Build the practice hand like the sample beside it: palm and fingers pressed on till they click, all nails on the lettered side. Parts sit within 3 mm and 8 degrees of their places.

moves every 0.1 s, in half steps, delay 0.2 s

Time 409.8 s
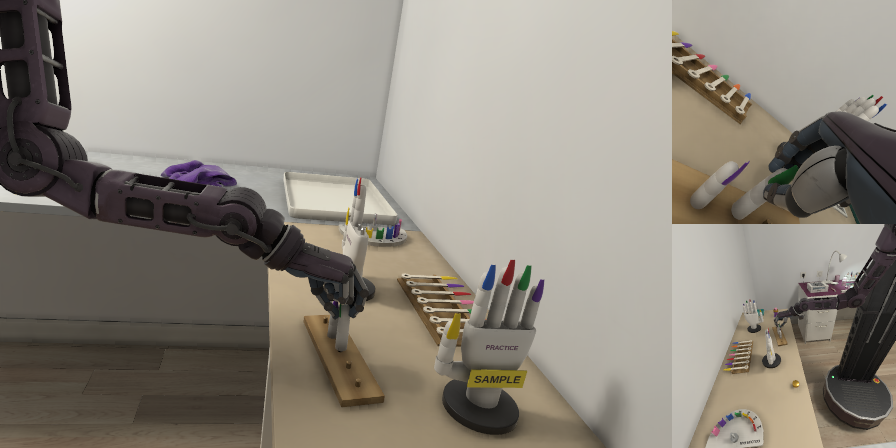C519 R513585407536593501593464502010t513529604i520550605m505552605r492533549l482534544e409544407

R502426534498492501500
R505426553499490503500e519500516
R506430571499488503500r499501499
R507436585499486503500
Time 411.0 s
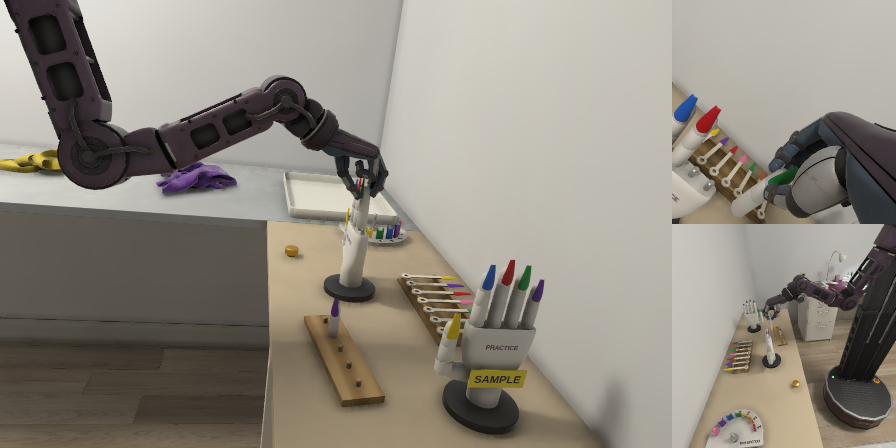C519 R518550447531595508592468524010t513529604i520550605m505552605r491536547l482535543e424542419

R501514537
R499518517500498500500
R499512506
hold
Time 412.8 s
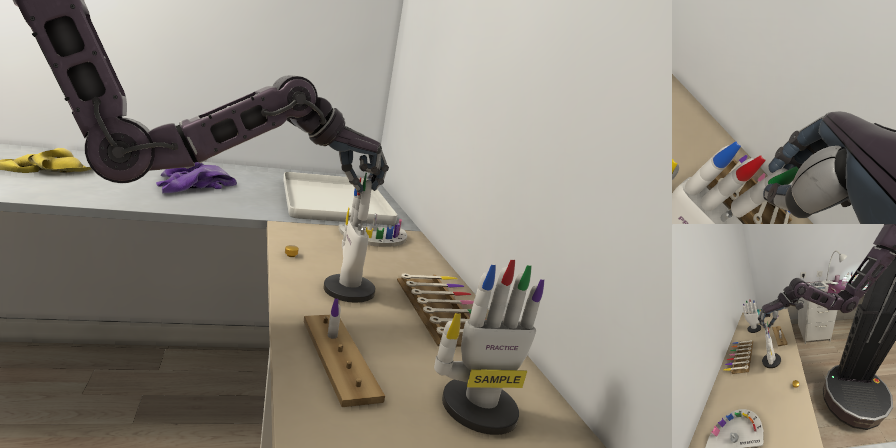C519 R519552460529595507591470529010t513529604i520550605m505552605r491536547l482535543e427541426

R498508501
R497510499
R498510501
R498508501
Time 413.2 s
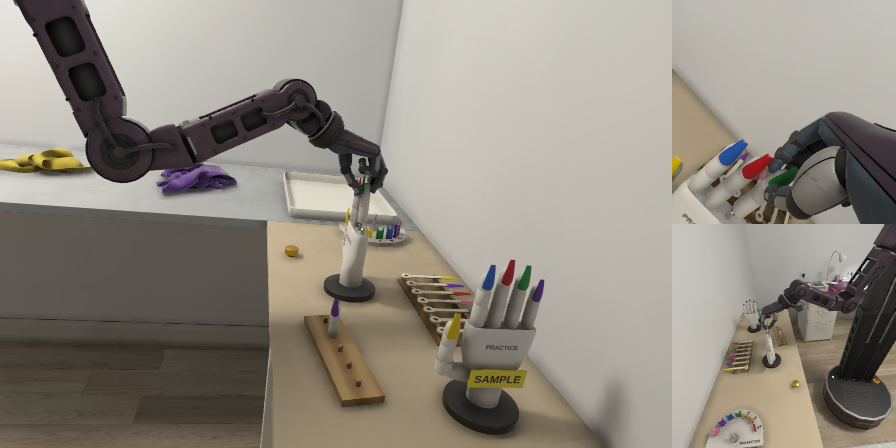C519 R519554460529596505591471529010t512528604i520549605m505551605r491536547l482535543e427541427

R498506501t500510497
R498510501t501511497m500494498
R498512501498500501500t501512496i499497499m500493497
R497514502t501511497i499496499m500492497
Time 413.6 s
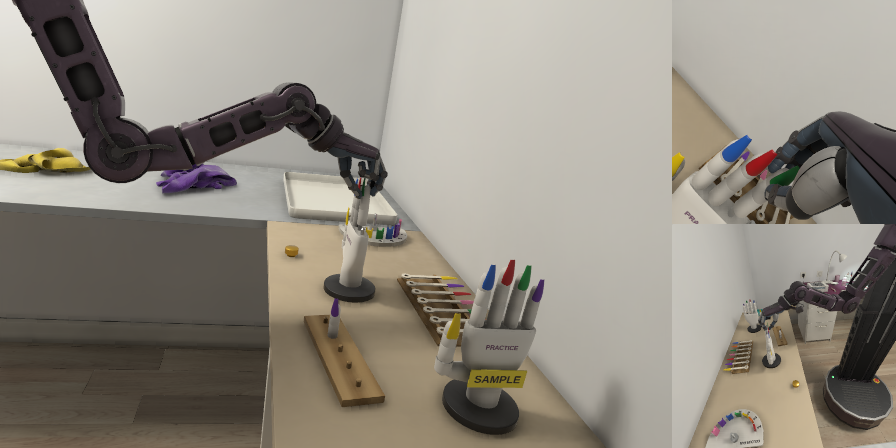C519 R519555460529595506591470529009t512529604i520549605m504552605r491536547l482535543e426541427

R499500503500500500500
R498498501t501509497
hold
hold
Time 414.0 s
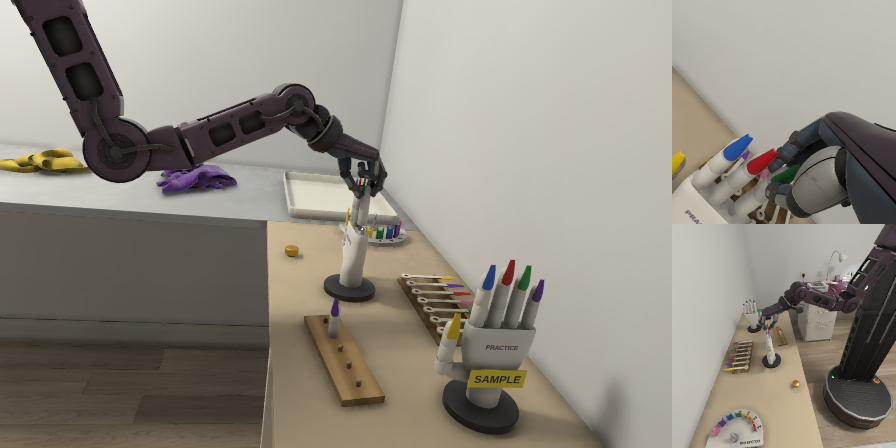C519 R519555460530595505591470529009t512530604i520550605m504553605r491536547l482535543e426541427

hold
hold
R498496501498500501500t500506498i499498499m500493497
R498490501
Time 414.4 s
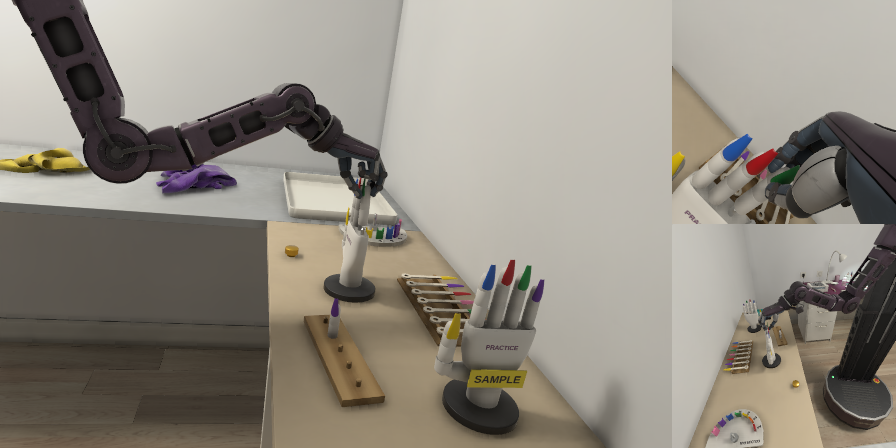C519 R519555460530595505591470529009t512530604i520549605m504552605r491536547l482535543e426541427

R498490501500500500500
hold
hold
hold
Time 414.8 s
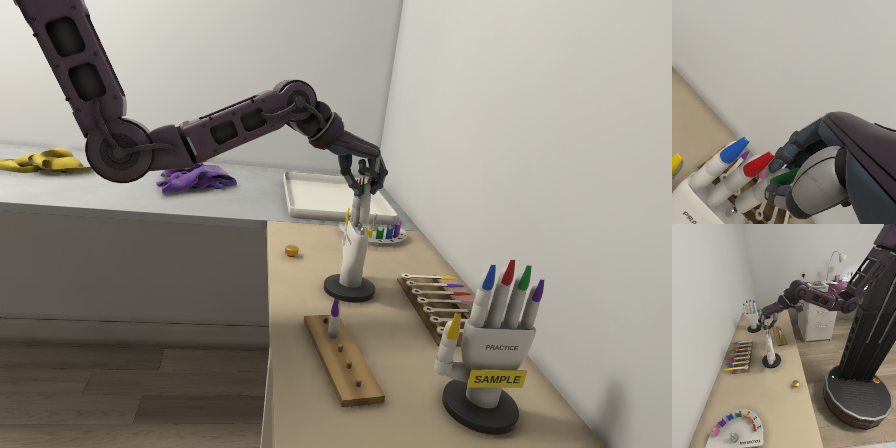C519 R519554460529596505591471529009t512529604i520550605m504552605r491536547l482535543e427541427

hold
R499498503499498506500t500508498i500497499
R499498503498496508500
R499498503497496511500t500509498
R499500503497498511500t500509497
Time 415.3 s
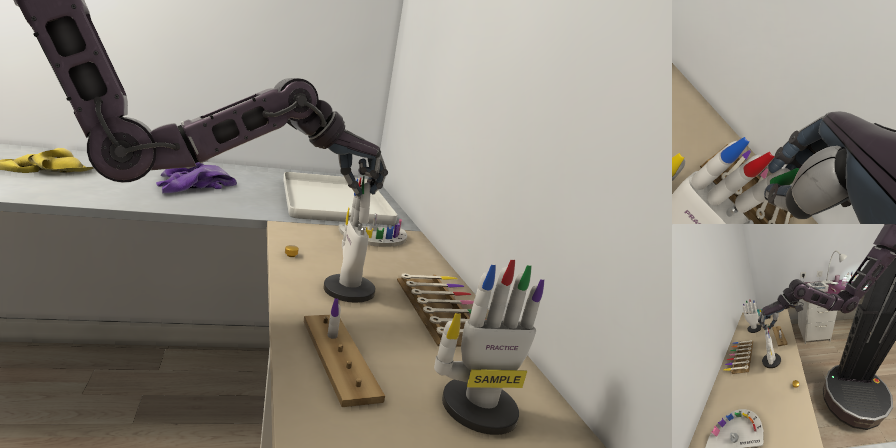C519 R519554460527596505592473530009t512529604i520549604m504552605r491536547l482535543e427541427

R499500503t500510497
R498504501499498503500
R498506501i499497499m501493497
R498506501
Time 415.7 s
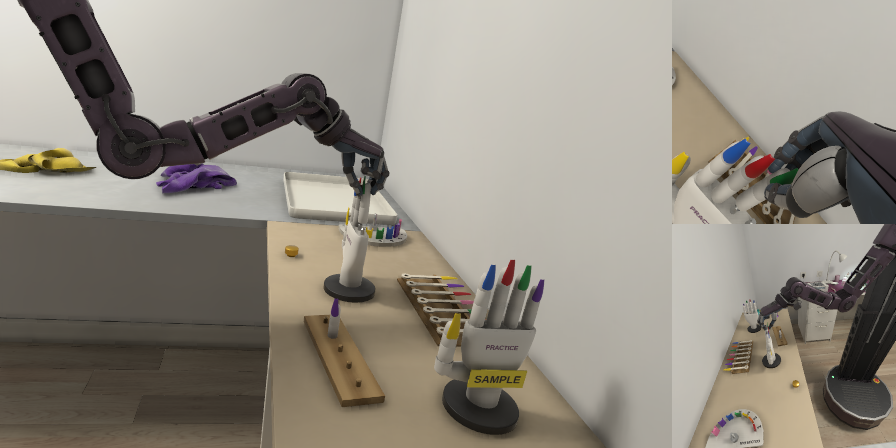C519 R519554461521598504592479532009t512529604i520549604m504552605r491536547l482535543e431539427

R498506501
R497508499t500511496i499496499
R497510499m499492497
R498514501
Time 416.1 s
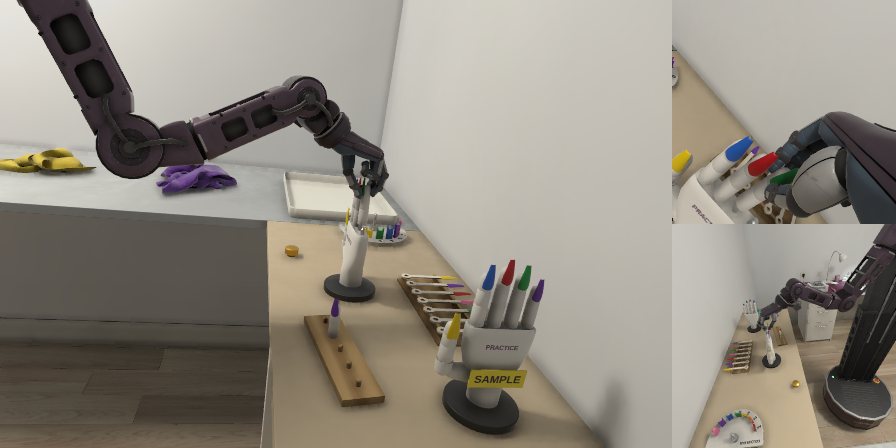C519 R519555461521598504592479532009t512529604i520549604m505552604r491536547l482535543e431539427

R498500501500500500500t501510497
hold
hold
hold
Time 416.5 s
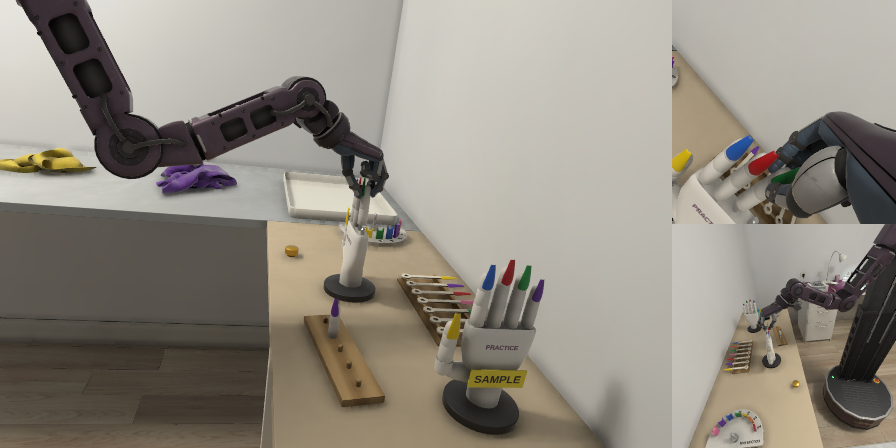C519 R519555460521598504592479532009t512530604i520549605m504552605r491536547l482535543e430539427

hold
hold
R498500501
R498496501
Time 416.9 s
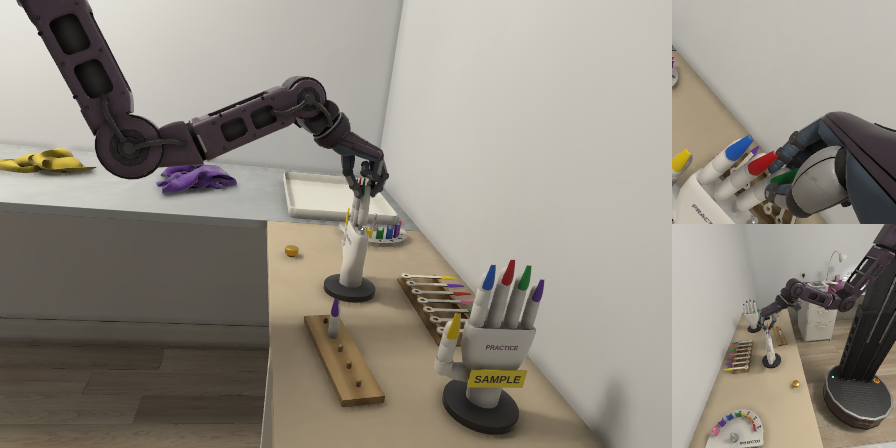C519 R519555460521598504592479532009t512530604i520549605m504552605r491536547l482535543e430539427

R498490501
R498490501t500509497i499497499m500493497
Rt500507498i499498499m501495498
hold
hold
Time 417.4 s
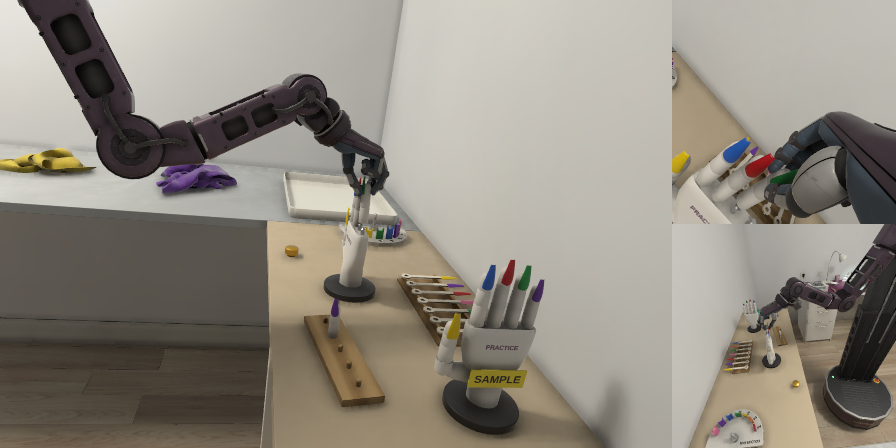C519 R519554460521598504592479532009t512529604i520549605m504552605r491536547l482535543e431539427

R498498501498502504500
R498498501496506509500
R498500501496506509500
R498502501497504507500
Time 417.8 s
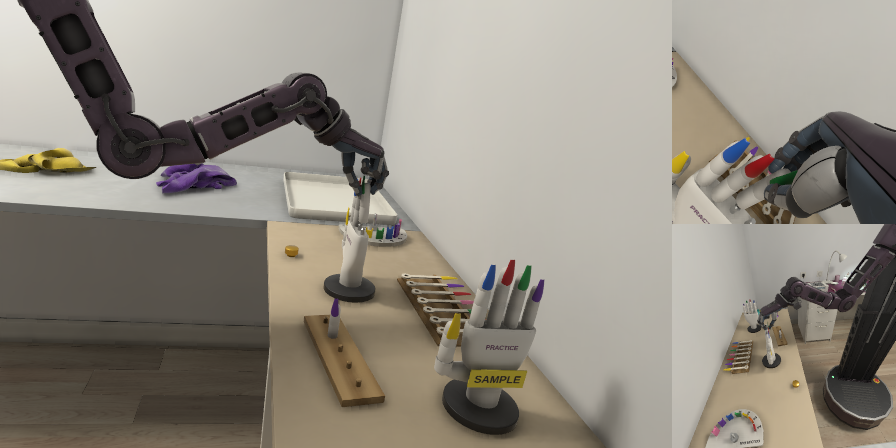C519 R519554460520598504593480532009t512529604i520549604m506552605r491536547l482535543e431539427

R498504501
R498504501
R497506499
R497506499
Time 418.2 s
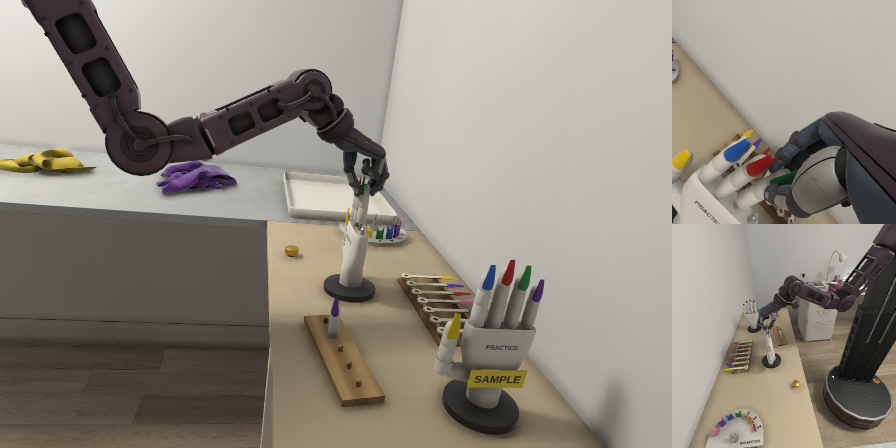C519 R519554461515599501594485529009t512529604i520549604m506552605r491536547l482535543e433538429

R498506501
R498506501
R498508501
R497508499
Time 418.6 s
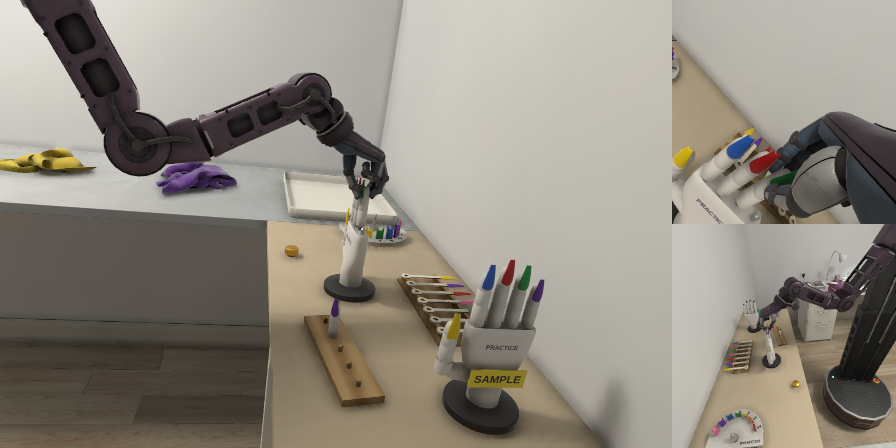C519 R519556460515599501594485529009t512529604i520549604m506552605r491536547l482535543e432538429

hold
R498502501
R498500501
hold
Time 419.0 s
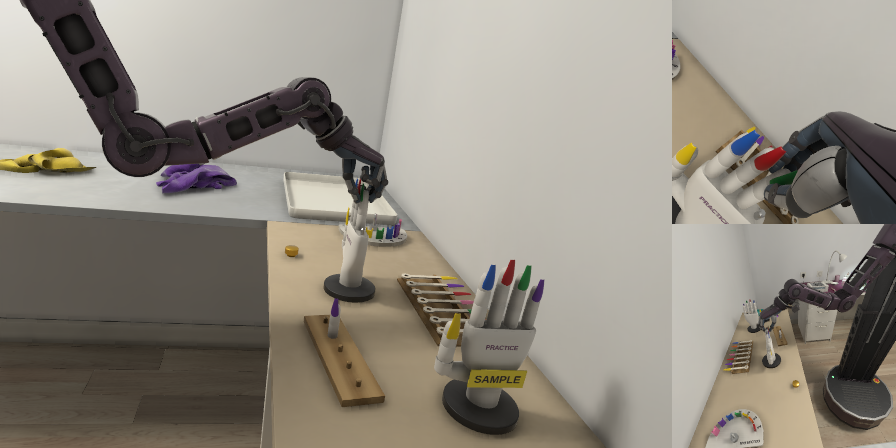C519 R519557460515599501594485529009t512529604i520549604m506552605r491536547l482535543e432539428

hold
R498502501500504500500
R498506501500506500500
R498510501500506500500
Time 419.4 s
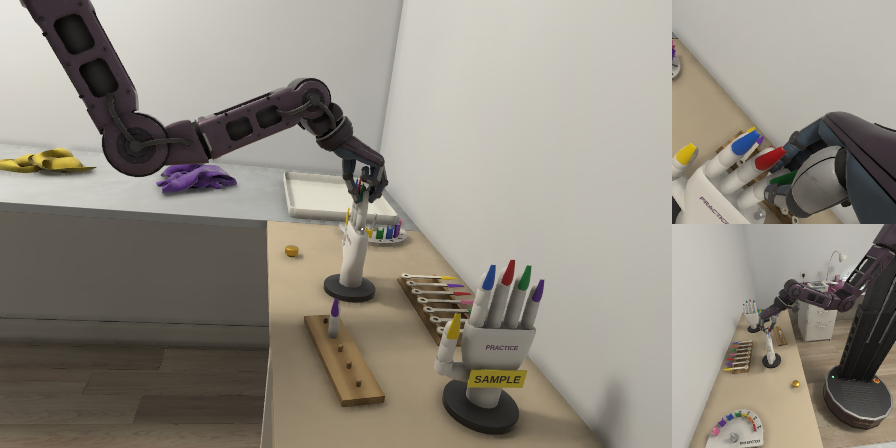C519 R519557460515599501594485529009t512529604i520549604m506552605r491536547l482535543e432539428

R498514501t501509497m499494498
R498518501500500500500t501511497m499493498
R498518501t501512496i500496499m499492497
R497514499
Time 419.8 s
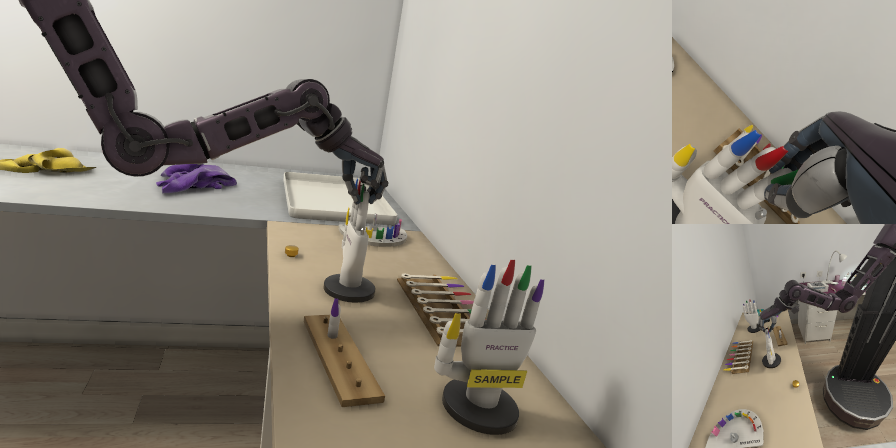C519 R519558460515599501595485526009t512529604i519549604m505552604r491536547l482535543e431539430

R497518499t501510497
hold
hold
R500506500
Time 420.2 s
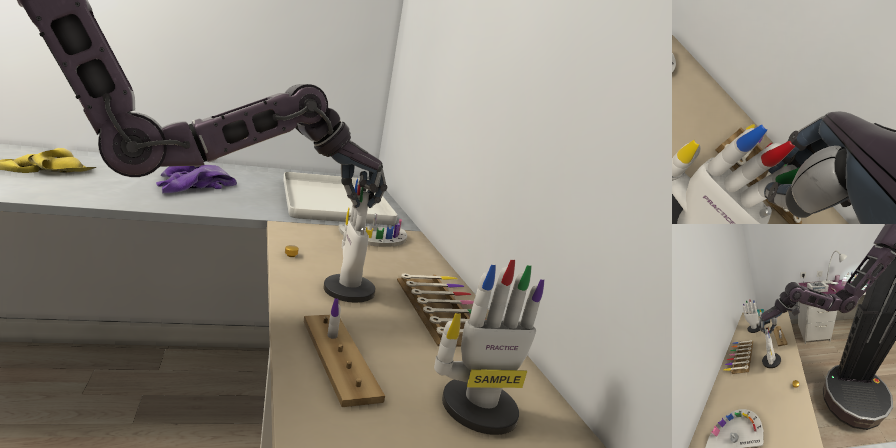C519 R519560461516599501595484526008t513530604i520549604m504552605r491536547l482535543e431539429

R498500501
R498494501
R498488501
Rt500511496i499497499
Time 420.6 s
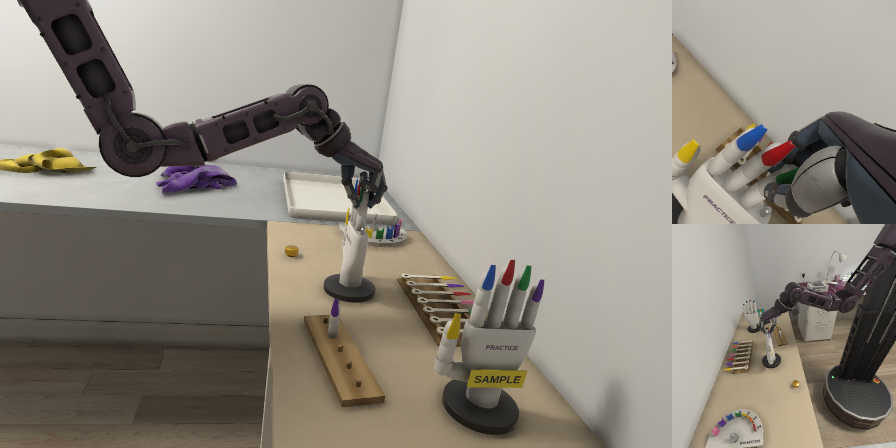C519 R519560461516599501595485526008t513530604i520549604m504551604r491536547l482535543e431539429

hold
hold
R497490499t500509497i499498499m500495498
R497488499t500503499i500499500m500498499
R497488499t500499500i500501500m500501500
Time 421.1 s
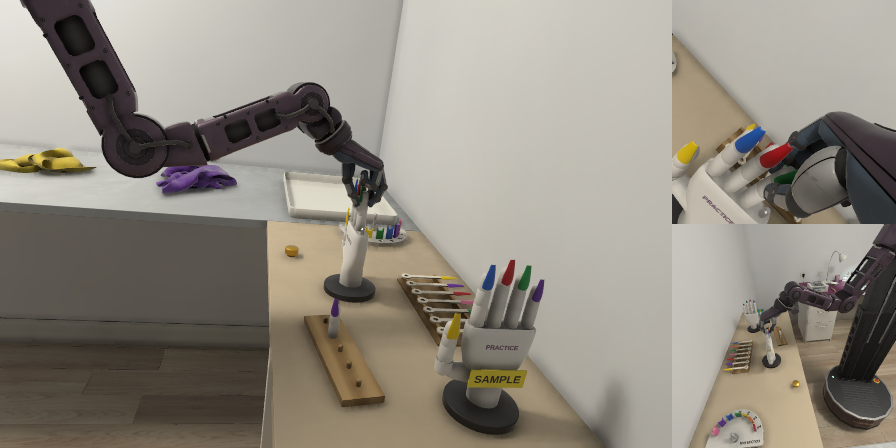C519 R519559461515599501595485526009t513529604i520548605m504551605r491536547l482535543e431539429

R497488499t500497500i500503500m500503500
R498480501t500495500i500505500m500505500
R497466499t500489500i500511500m500510500r500498502l500500502
R497452495500498500500t500491500m501507500r500499502l500499503
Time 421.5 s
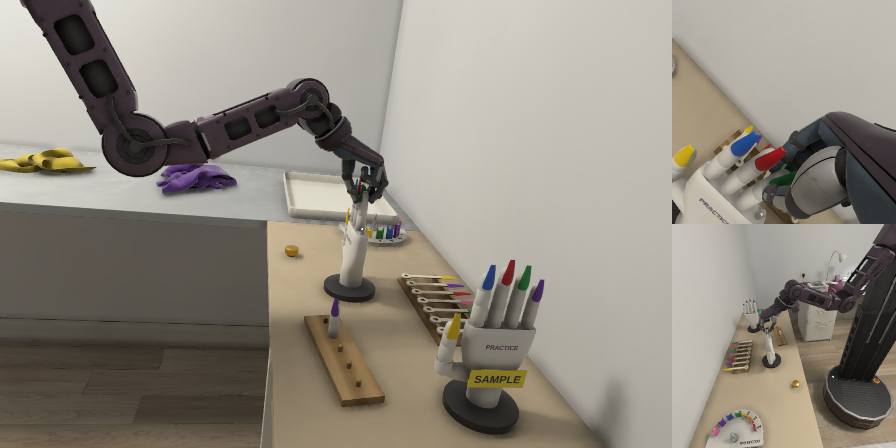C519 R519557461516599501595485526012t513527605i520550605m504553605r491536547l482535543e431539429

R495446484502494499500t500495500r500498506l500498505
R488476453502486496500i500502501r500499504l500499503
R482512422505478492500
R480542407506470491500r500500502l501500501
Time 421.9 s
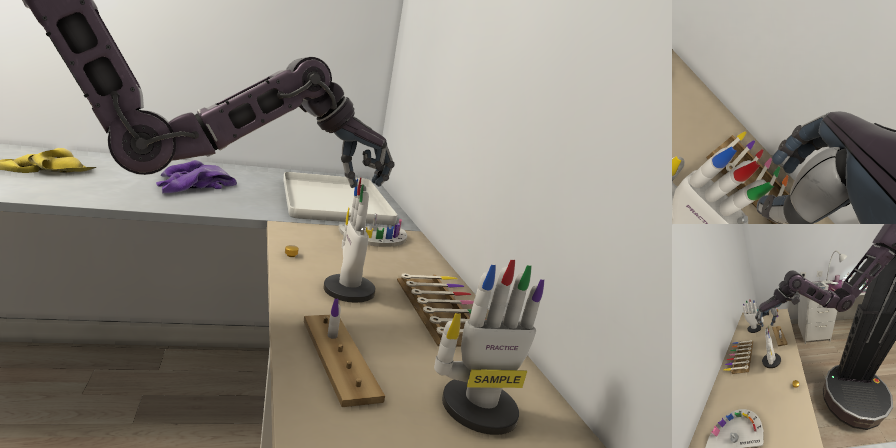C519 R519548459516599502595484528031t513518605i520560605m505561605r492535550l482534546e434538428

R478554403508466490500
R479560408510466489500r500500502l500500501
R481564411510466489500r500500502l500500501e464488419
R482564417508466490500l500500501e479484435
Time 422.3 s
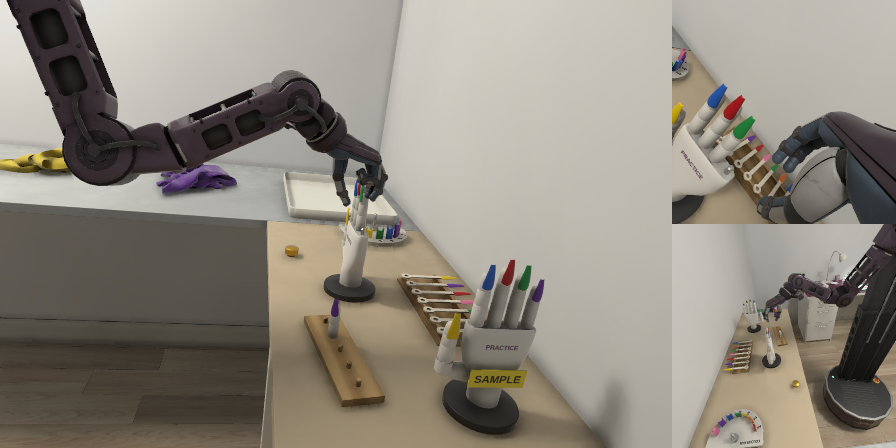C519 R515554442521597510586477545031t513517605i520561606m505561605r492534553l482533548e426539411

R482564422508468490500l500500501e490482450
R485558434506474491500e499486468
R490552450506480494500
R493544469502488496500l501500501
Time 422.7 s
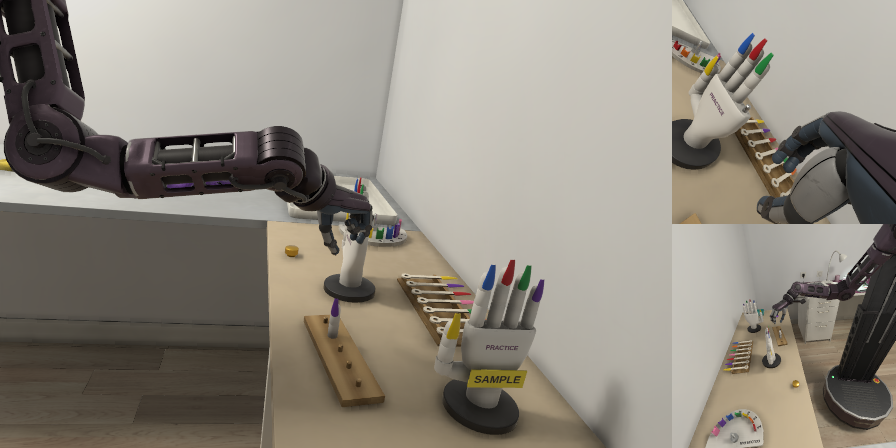C519 R512568424524595521571468563031t513517605i520561606m505561605r492534555l482533549e420536396

R494536487501494497500
R496522498
R497506502500498500500
hold
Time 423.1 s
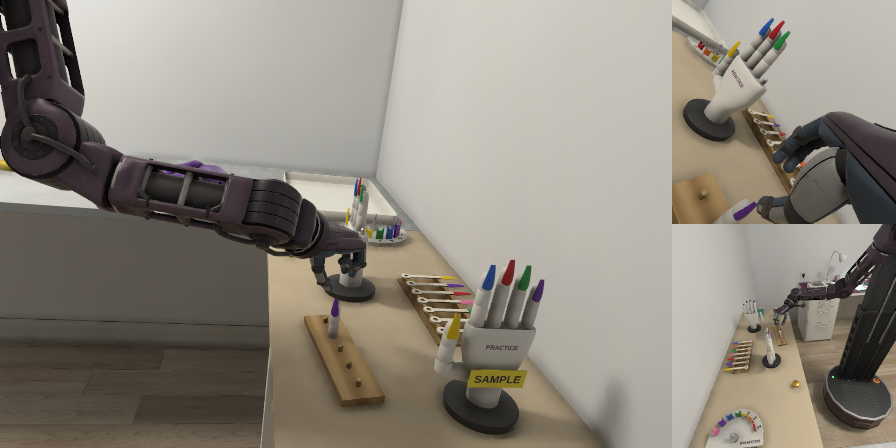C519 R510578416525593526563464568031t513517605i520561606m505561605r492534555l482533550e421535394

hold
R499498503
hold
R499508503
R500524504498504501500
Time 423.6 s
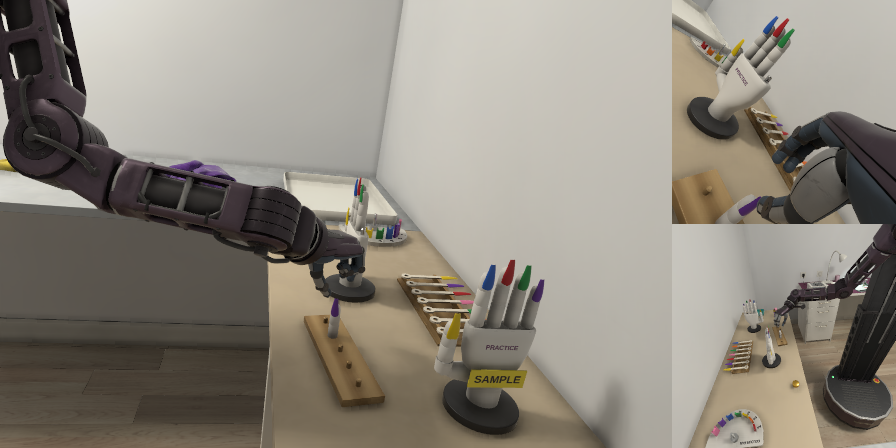C519 R510579416524593527563464569031t513517605i520561606m505561605r492534556l482533550e422535395

R503536505
R500544504
R499542503
R498534501
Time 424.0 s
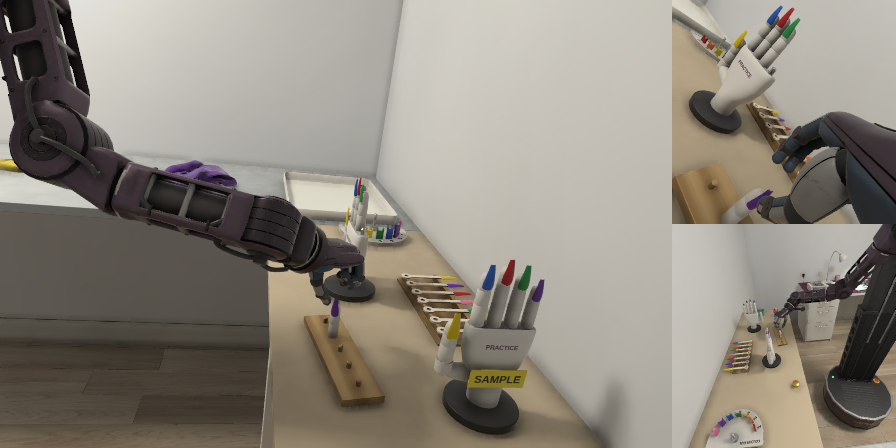C519 R511583416524593526564464568031t513517605i520561606m505561605r492534556l482533550e423536396

R498522501
hold
hold
hold
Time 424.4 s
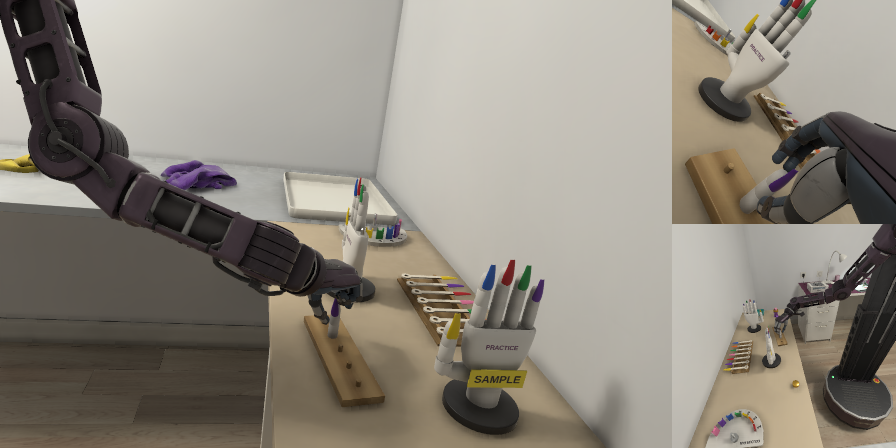C519 R511591416524593526564464568031t513517605i520561606m505561605r492534556l482533550e426536399

hold
hold
R498500504
hold
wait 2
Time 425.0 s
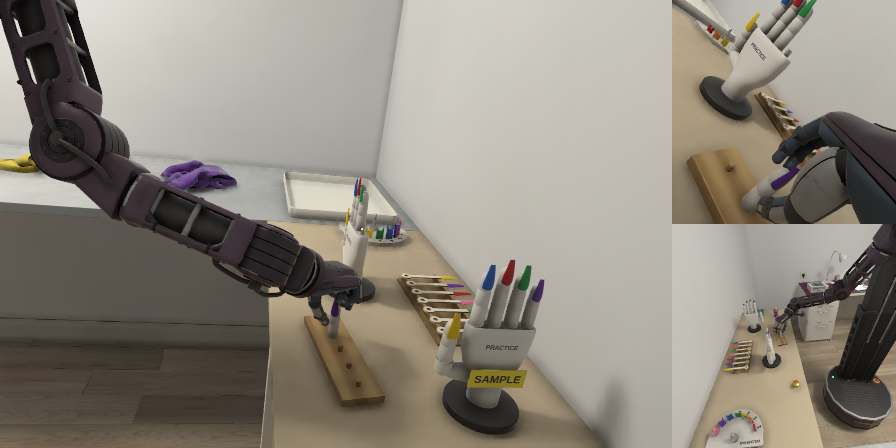C519 R511591416524593526564464568031t513517605i520561606m505561605r492534556l482533550e426536399

Rt500505500i500493500m500495500
hold
Rt500505500i500493499m500495500
Rt500505500i500493499m500495500
Ri500494500m500495500
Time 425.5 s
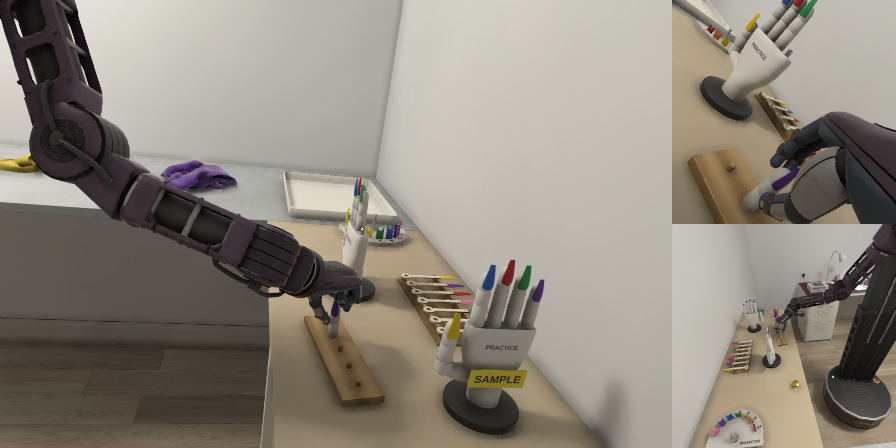C519 R511591416524593526564464568022t513522605i520555606m505557605r492534556l482533550e426536400

Rt500504500m500495500
Rt500505500i500495500m500495500
Rt500505500i500494500m500495500
Rt499500500m500500499
